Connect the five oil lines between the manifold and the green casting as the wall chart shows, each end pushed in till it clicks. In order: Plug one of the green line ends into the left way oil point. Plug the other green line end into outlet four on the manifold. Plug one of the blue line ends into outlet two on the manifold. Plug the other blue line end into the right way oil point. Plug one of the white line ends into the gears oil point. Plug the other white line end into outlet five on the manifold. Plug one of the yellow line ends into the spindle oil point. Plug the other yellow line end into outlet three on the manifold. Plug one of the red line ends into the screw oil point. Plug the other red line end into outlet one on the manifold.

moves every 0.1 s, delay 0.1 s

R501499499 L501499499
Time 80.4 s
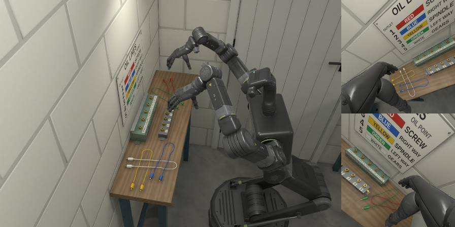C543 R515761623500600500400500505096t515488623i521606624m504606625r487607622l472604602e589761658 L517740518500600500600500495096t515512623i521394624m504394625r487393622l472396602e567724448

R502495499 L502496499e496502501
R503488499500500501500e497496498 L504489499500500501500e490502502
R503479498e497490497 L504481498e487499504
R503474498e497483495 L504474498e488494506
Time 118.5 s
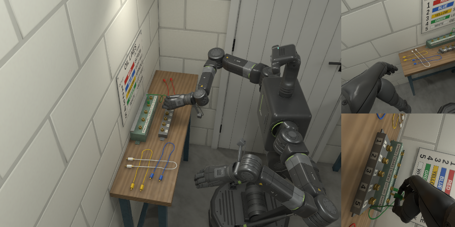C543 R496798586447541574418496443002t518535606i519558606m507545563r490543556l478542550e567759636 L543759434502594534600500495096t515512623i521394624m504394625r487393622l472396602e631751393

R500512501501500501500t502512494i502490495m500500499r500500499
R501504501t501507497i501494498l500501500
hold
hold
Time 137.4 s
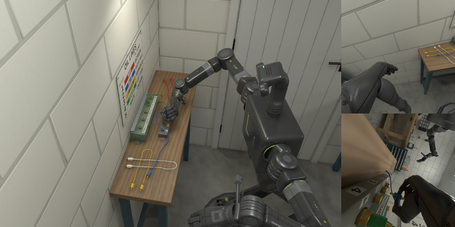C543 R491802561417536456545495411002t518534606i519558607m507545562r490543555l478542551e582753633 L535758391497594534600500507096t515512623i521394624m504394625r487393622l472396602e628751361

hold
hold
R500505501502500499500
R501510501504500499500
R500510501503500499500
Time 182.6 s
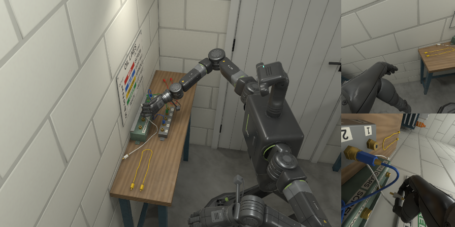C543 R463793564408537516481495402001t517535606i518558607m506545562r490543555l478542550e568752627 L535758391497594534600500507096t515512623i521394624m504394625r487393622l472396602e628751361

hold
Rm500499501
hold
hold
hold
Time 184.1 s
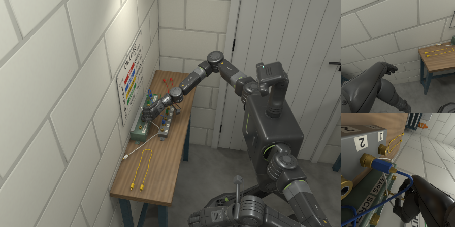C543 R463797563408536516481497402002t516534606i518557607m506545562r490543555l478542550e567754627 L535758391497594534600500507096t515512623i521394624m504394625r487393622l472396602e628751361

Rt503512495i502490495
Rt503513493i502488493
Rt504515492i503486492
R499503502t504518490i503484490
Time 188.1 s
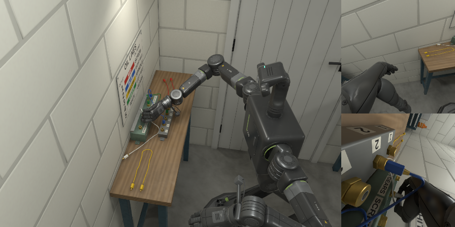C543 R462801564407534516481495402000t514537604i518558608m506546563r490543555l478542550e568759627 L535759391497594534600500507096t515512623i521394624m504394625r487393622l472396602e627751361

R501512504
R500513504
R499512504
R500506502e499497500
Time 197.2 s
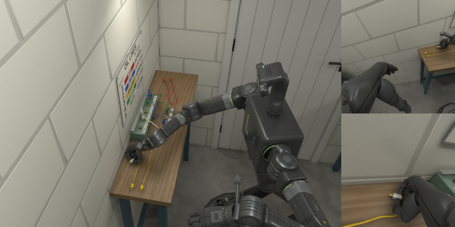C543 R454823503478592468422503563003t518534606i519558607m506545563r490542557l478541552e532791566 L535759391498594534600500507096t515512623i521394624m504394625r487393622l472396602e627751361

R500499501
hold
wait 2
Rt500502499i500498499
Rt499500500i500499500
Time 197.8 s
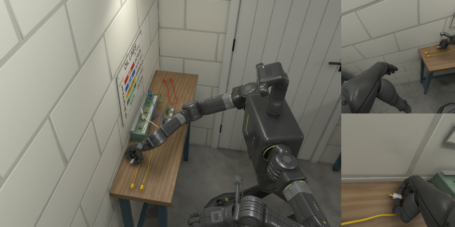C543 R454823503478592468422504563003t518534606i519558607m506545563r490543556l478541552e532791566 L535759391498594534600500507096t515512623i521394624m504394625r487393622l472396602e627751361

Rt500499500i500501500
Rt500498500i500502500
Rt500497500i500502500
Rt500497501i500503500
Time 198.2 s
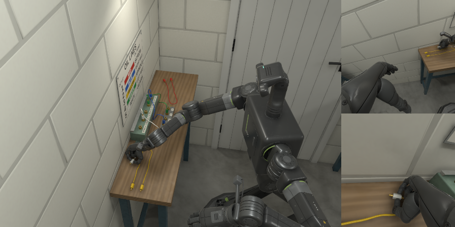C543 R454823503478592468422504563006t517532607i519560607m506545563r490543556l478541552e532791566 L535759391498594534600500507096t515512623i521394624m504394625r487393622l472396602e627751361

Rt500497500i499505500m500499504r500499502l500499502
Rm500500506r500498506l501497503
Rm500500506l500498505
Rm500500506
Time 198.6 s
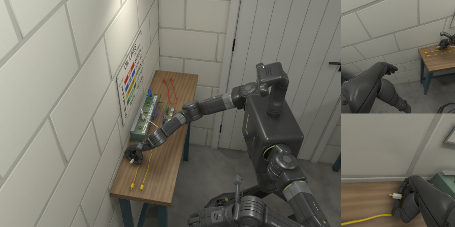C543 R454823503478592468422504563011t517529607i518565607m506544568r490541560l479539554e532791566 L535759391498594534600500507096t515512623i521394624m504394625r487393622l472396602e627751361

R501498501m500499505r500500502l501499503
R501496501r500500502l501500502
R500496501r500500502
R500497501r500500502l500500501
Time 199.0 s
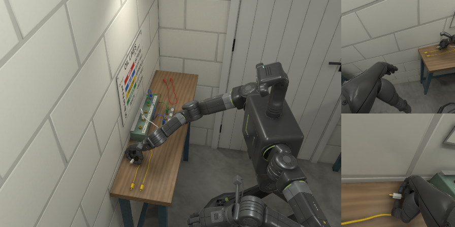C543 R454823503478592468422504563011t517528607i518565607m506543574r490541564l479539558e532791566 L535759391498594534600500507096t515512623i521394624m504394625r487393622l472396602e627751361

Rr500500502l500500501
Rl500500501
hold
hold
R500499501499495500500
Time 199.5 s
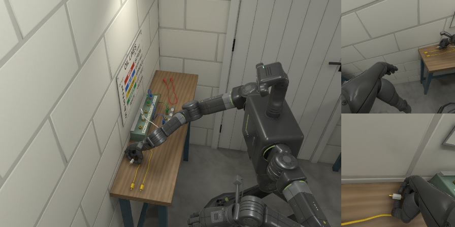C543 R454822503478592468422504563011t517528607i518565607m506543574r490541566l478539559e532791566 L535759391498594534600500507096t515512623i521394624m504394625r487393622l472396602e627751361

R500499500499490500500
R501500501500487500500
R501501501500486500500
R501504501500490500500
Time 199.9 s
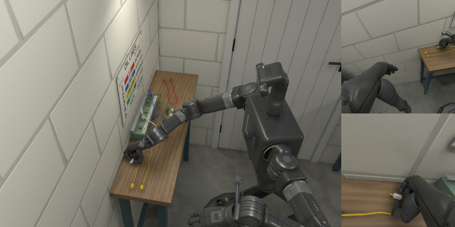C543 R454823503484592464413504548011t517528607i518565607m506543574r490541566l478539559e533791570 L535759391498594534600500507096t515512623i521394624m504394625r487393622l472396602e627751361

R501506500500495500500
hold
hold
Ri499500501
hold
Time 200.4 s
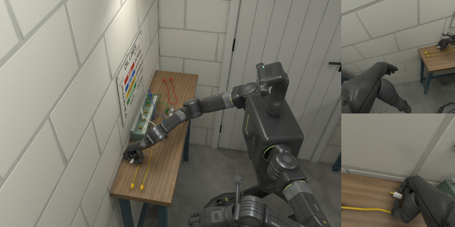C543 R455824503485592464410503544011t517528606i518565607m506543574r490541566l478539559e533791571 L535759391498594534600500507096t515512623i521394624m504394625r487393622l472396602e628751361

Rt500503500i500499501
Rt500505500i500496501
hold
Rt500503500i500496501
Ri501496501
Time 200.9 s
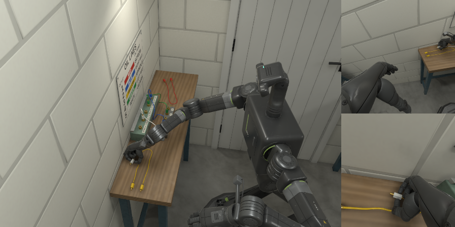C543 R454823503485592464410503544004t518533607i518562608m506543574r490541566l478539559e533791571 L535759391498594534600500507096t515512623i521394624m504394625r487393622l472396602e628751361

Rt500502500i501496501
R501503500t500501498i500496498
R501503500t501512493i502488493m500500498r500500498l500501498
Rt503520487i504481487m500500497r500500497l501500497
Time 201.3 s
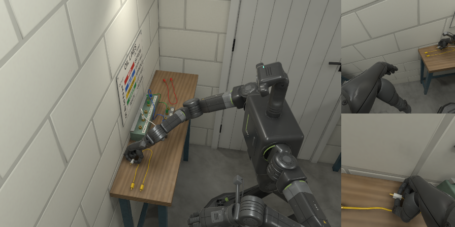C543 R455824503486592464410503544001t518534605i519558606m507543573r490541565l478539558e533791571 L535759391498594534600500507096t515512623i521394624m504394625r487393622l472396602e628751361

Rt504524485i505479486m500500497l501501497
Rt503523486i504480487m500500497r500500497l501501497
R500504501m500500497r500500497
Rt503523485i505479487m500500497l500500498
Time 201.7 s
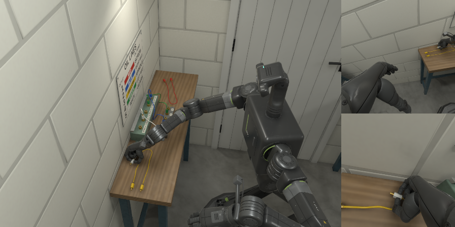C543 R455824503485592464410503544000t518535605i519558606m507543569r490541561l479540555e534791571 L535758391497594534600500507096t515512623i521394624m504394625r487393622l472396602e628751361

R500497502m500500497r500500497l500500498
R500488502
R500478502t502522486i504480487m500500497r500501497l500501498
R500475501t502518489i504483490m500500497r500501497l500501498
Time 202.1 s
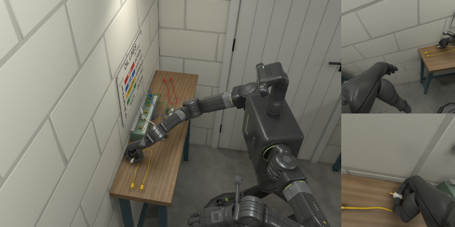C543 R455820503486592464411504545000t518536606i519558607m507543566r490541558l479540553e533790571 L535759391498594534600500507096t515512623i521394624m504394625r487393622l472396602e627751361

R501483501t501513492i503487493m500500497l500501498
Rt501510494i502490495m500501498r499501498
Rl500501499
Rt501511494m500502499r500502499
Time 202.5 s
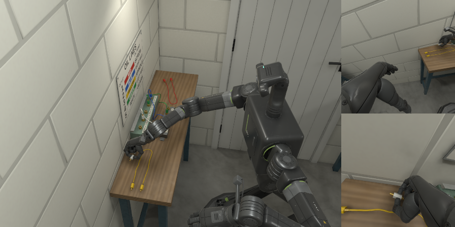C543 R455815503486592464411504545001t518535606i519558607m507544563r490542556l478542551e532788571 L535759391498594534600500507096t515512623i521394624m504394625r487393622l472396602e627751361

hold
hold
R500499500
Rt501510495i501491496e504512492
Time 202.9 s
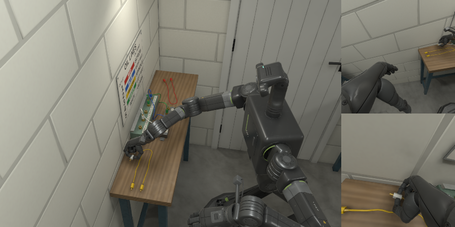C543 R455816503486592464411504545002t518535606i519558607m507546562r490543555l478542550e532788571 L535759391498594534600500507096t515512623i521394624m504394625r487393622l472396602e627751361

Re508522485
Rt501511494m500499501l500500501e511524482
Rt501510495i501492496e511522480
Re511521479
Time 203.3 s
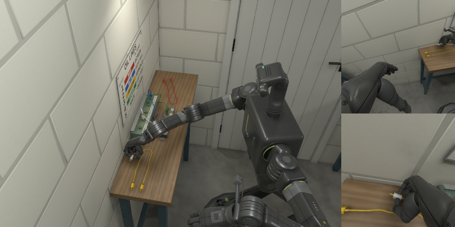C543 R455815503486592464410504544002t517535606i518558607m507545563r490544555l478542551e536797564 L535758391497594534600500507096t515512623i521394624m504394625r487393622l472396602e627751361

Re511519478
R502495501500500501500t501509495e509513483
R506484502502498503500e501500499
R512471504504494505500e496494510
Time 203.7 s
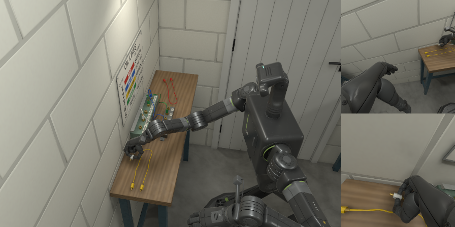C543 R456813503485592464410502543002t517534606i518558607m507545563r490544555l478542551e539802558 L535759391498594534600500507096t515512623i521394624m504394625r487393622l472396602e627751361

R520457509507490508500e497494516
R528452515510486511500t502510495
R534452523513482514500t502512494i502490495
R539458530516479516500t502514492i502489494
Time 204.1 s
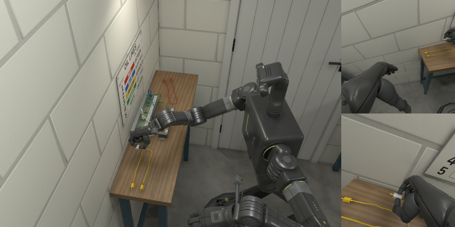C543 R468792511474593476404479520002t518535606i519558607m507545563r490544555l478542551e539800569 L535759391498594534600500507096t515512623i521394624m504394625r487393622l472396602e627751361

R541464535517477517500t502516491i503487493
R540470537517476517500t502517490i503485492
R537473538517476518500t503519488i504484490
R533477539517476518500i504483490e537482567
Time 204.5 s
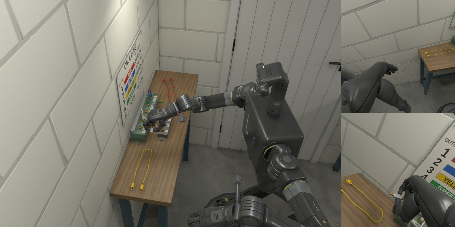C543 R481781525458590486411457485001t518535606i519557607m507545563r490544555l478542551e547797593 L535759391498594534600500507096t515512623i521394624m504394625r487393622l472396602e627751361

R528482539517476518500e546476569
R523487538516476518500
R518491538516476517500
R514493537516477517500
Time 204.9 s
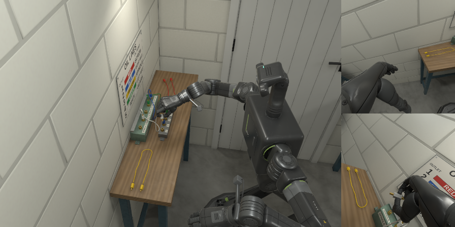C543 R491775541440579490437445446001t518535606i519557607m507545563r490544555l478542551e570784621 L535758391497594534600500507096t515512623i521394624m504394625r487393622l472396602e628751361

R510496532514480515500
R506499528511483513500
R503500525510485512500
R503500526511485512500
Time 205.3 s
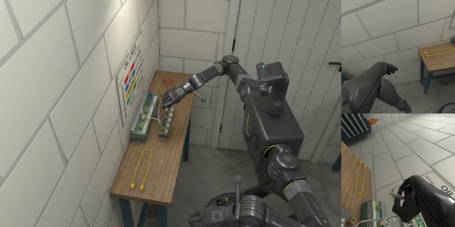C543 R494773553428568486466447422001t518535606i519557607m507545563r490544555l478542551e591755634 L535758391497594534600500507096t515512623i521394624m504394625r487393622l472396602e628751361

R503499527511484513500t502515492i503487493m500501499l501500500e516402490
R503501530512482514500t501510495i502491496m500501498r499500499l500500499e506417482
R504505535514479516500t500508496i501493497m500500499
R504511542516477517500t501511494i502491495r499500500
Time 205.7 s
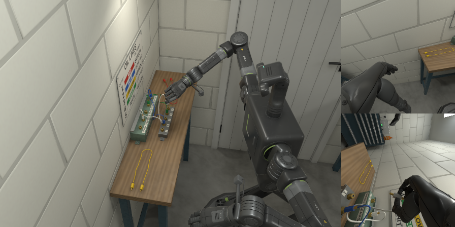C543 R496774566419554478498460409002t518535606i519557607m507546561r490543555l478542550e595722629 L535758391497594534600500507096t515512623i521394624m504394625r487393622l472396602e628751361

R503518548516477517500t501513493i502489494m500500501r500500501l501500500
R503527551516478516500t502515491i503487493
R502535549514480515500t502517490i503486492
R501540542511484512500t502519488i503484490e485533509
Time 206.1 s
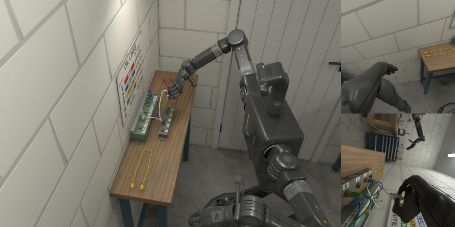C543 R497784586417541462535485407002t518535606i518557607m507545562r490543556l478542550e591724630 L535758391497594534600500507096t515512623i521394624m504394625r487393622l472396602e628751361

R500541528507490508500
R499536515504495504500t503519488
R499529506502498502500t503518489
R499521502t503516490i502486491
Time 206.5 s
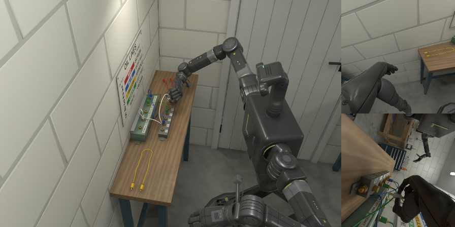C543 R498799594418537456545495411001t518535606i520557607m507545562r490543556l478542550e588738633 L535758391497594534600500507096t515512623i521394624m504394625r487393622l472396602e628751361

R499511500t502512493i501490494m500500499r500500499
Rt502508496i501493497
R499500499
Rm500500501
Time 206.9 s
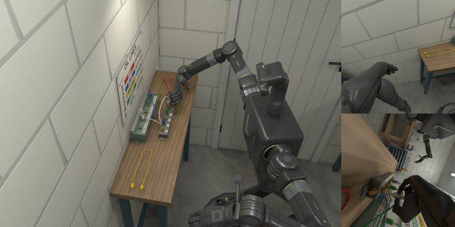C543 R498802594418537457545495411002t518535606i520558607m507545561r490543555l478542550e588741633 L535758391497594534600500507096t515512623i521394624m504394625r487393622l472396602e628751361

hold
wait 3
R498500499
hold
hold
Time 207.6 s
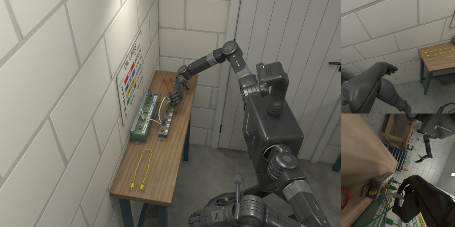C543 R497802594418538457545495411002t518534606i520558607m507546563r490543555l478542550e588742633 L535758391497594534600500507096t515512623i521394624m504394625r487393622l472396602e628751361

hold
R499505498498500502500
R500509498497500504500
R501510499e503515502
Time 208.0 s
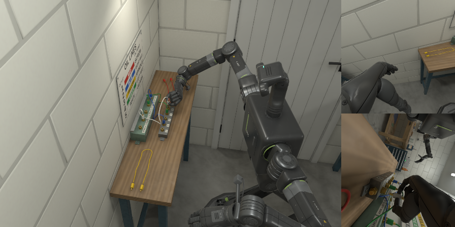C543 R497804593417534456545494411002t518534606i520558607m507546563r490543555l478542550e589746634 L535758391497594534600500507096t515512623i521394624m504394625r487393622l472396602e628751361

R500507500499500501500e499505501
R499504500
hold
Rt502511494i501491495r500500501l500500501
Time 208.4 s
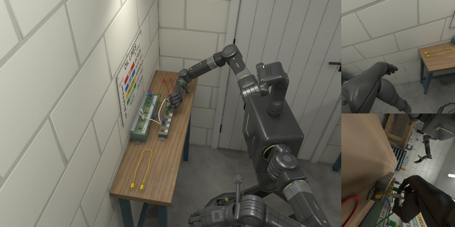C543 R497806593417533455545494411002t518535606i520558607m507546563r490543555l478542550e589748634 L535758391497594534600500507096t515512623i521394624m504394625r487393622l472396602e627751361

Rt502513493i501489494
R499501500t503517490i502485491
R499503501501500500500t503522486i503481488
R498505502501500501500t503518489i503485491r500500499
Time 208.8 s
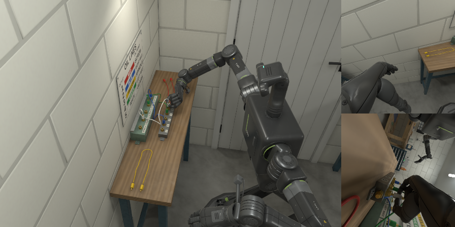C543 R497806593417533456545494411002t518535606i519557607m507546563r490543556l478542551e589748634 L535758391497594534600500507096t515512623i521394624m504394625r487393622l472396602e627751361

R498507502t503517490
R498510502t503519488i504483489
R498511502t503521487i504481487
R498512502t504523485i505479485
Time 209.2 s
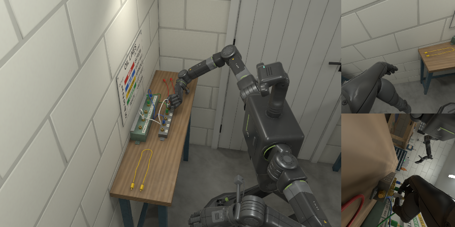C543 R497808593417533456545495411001t518536605i518558607m507546563r490543555l478542551e586747633 L536758391497594534600500507096t515512623i521394624m504394625r487393622l472396602e628751361

R498511501
R498511501t504522486i505478485
R499510501
R500510502
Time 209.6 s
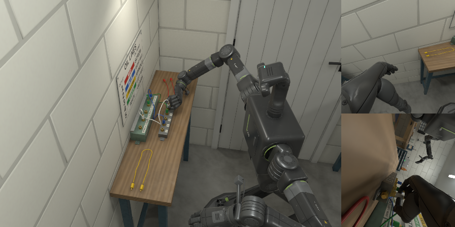C543 R497809593416532456545495411000t515537603i518558607m507546563r490543555l478542551e584747633 L536758391497594534600500507096t515512623i521394624m504394625r487393622l472396602e627751361

R501510503
R500511504
R499511503
R498510503
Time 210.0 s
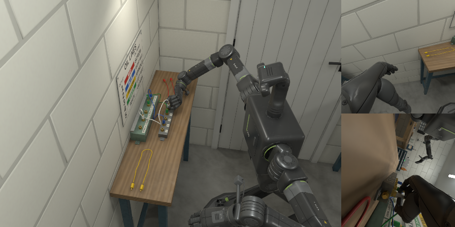C543 R496809594417532455545494411000t514538603i518559607m507546563r490543555l478542551e583746633 L536759391497594534600500507096t515512623i521394624m504394625r487393622l472396602e627751361

R500504502t507520489
R501498501
R501496500
R501496499
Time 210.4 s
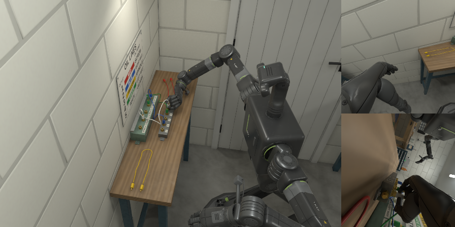C543 R497809594417534456545495411000t515538604i518558608m507546563r490543555l478542551e587748633 L535759391498594534600500507096t515512623i521394624m504394625r487393622l472396602e627751361

R501496499t505519489i505479485
Rt505520487
Rt505521486i505478483
hold
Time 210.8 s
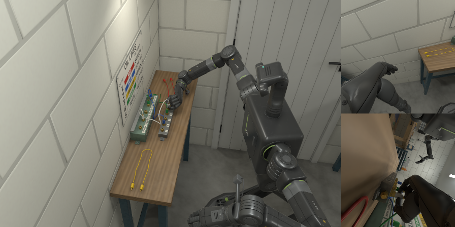C543 R497809594416533456545495411000t516537604i518558608m507546563r490543555l478542551e588749634 L535758392497594534600500507096t515512623i521394624m504394625r487393622l472396602e627751361

Rt503517490i504482488
Rt501506497i501493497
Rt500499500i499500500
Rt500499500i500501500
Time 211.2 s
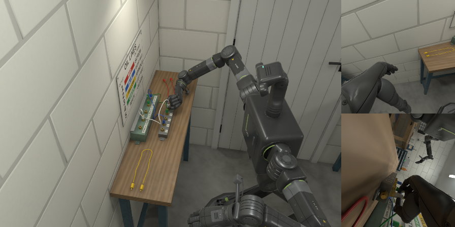C543 R497808594416533456545495411002t516536605i518560609m507546563r490543555l478542551e588749634 L535758392497594534600500507096t515512623i521394624m504394625r487393622l472396602e627751361

Rt500498500i500501499
Rt499498501i500502499
Rt499494501i499506499m500499502r500499501l500499501
Rt500493500i499506499m500499505r500499502l500500503
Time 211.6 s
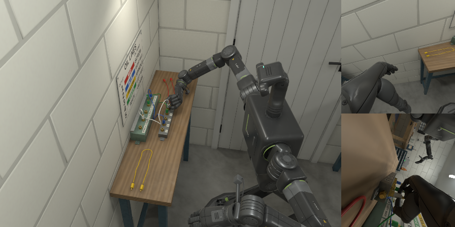C543 R497808593416533456545495411006t516533606i518563608m507545563r490543556l478542551e588749634 L535758391497594534600500507096t515512623i521394624m504394625r487393622l472396602e627751361

Rt501495501i499503500m500500506r500499505l500499504
Rt502499501m500500506r500497505l501498506
Rm500500505r500498506
Rm500499505r500500504l501500502e499497500
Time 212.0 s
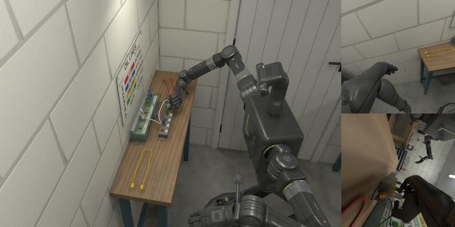C543 R497808593416533456545495411012t517528607i517566608m507544571r490540562l478540557e588749634 L535758391497594534600500507096t515512623i521394624m504394625r487393622l472396602e628751361

Rr500501503l501500502e494491498
Rr500500502e490483496
Rr500500502e488483496
R503497502l500499501e492482496
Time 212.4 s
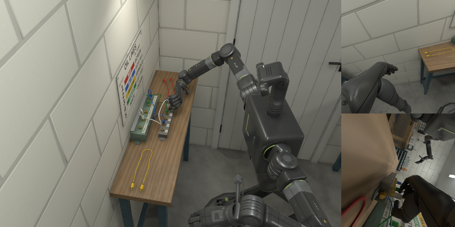C543 R497808593416533456545495411011t517529607i517566608m507544574r490540566l479540559e585744633 L535758391497594534600500507096t515512623i521394624m504394625r487393622l472396602e628751361

R512492507r500500501e501478497
R520483510e509472497
R524467508500501499500
R521458499499505496500
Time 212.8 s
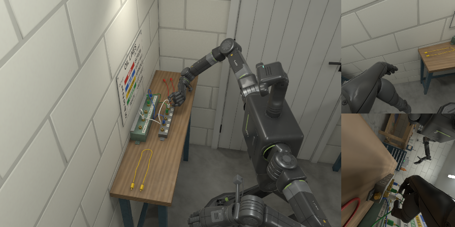C543 R504800597416533456545495411011t517529607i517566608m507544574r490540566l479539560e587731631 L535758392497594534600500507096t515512623i521394624m504394625r487393622l472396602e628751361

R506469474496512491500
R492487449494518486500e505475490
R484499438493521483500e500491496
R482503439493521483500e499509504
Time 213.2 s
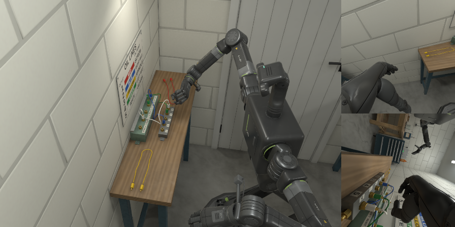C543 R503793580415545474520482404011t517529607i517566608m507544574r490540566l479539560e590718626 L535758391497594534600500507096t515512623i521394624m504394625r487393622l472396602e627751361

R485503448494517486500
R488503457495514489500
R489502462495513490500
R489501470496512492500e507591518
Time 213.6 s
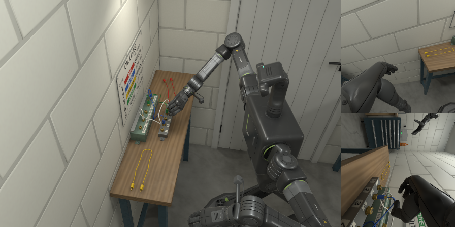C543 R498794561420559489494474404011t517529607i517566608m507544574r490540566l479539560e590735632 L535758391497594534600500507096t515512623i521394624m504394625r487393622l472396602e628751361

R492501479497508494500e510605507
R495501483497505495500e505600494
R495500483498504496500e495576486
R494501484498506496500
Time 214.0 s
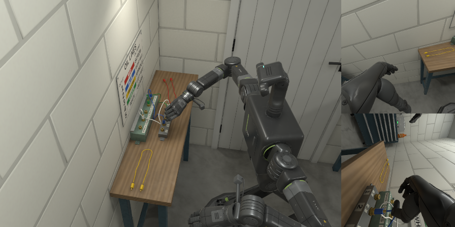C543 R496795553424565494483471406011t517529607i517566608m507544574r490540566l479539560e592774631 L535758391497594534600500507096t515512623i521394624m504394625r487393622l472396602e628751361

R493501484498506496500
R493501483498506496500
R493501480498507494500
R488502466495513490500e457537464
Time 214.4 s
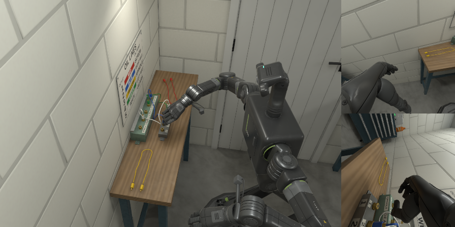C543 R494796545429570499472470409011t517529607i517566608m507544574r490540566l479539560e583790623 L535758391497594534600500507096t515512623i521394624m504394625r487393622l472396602e628751361

R483502450491520486500e440543444
R480502443488524485500
R481502442486526485500
R482502447484527486500
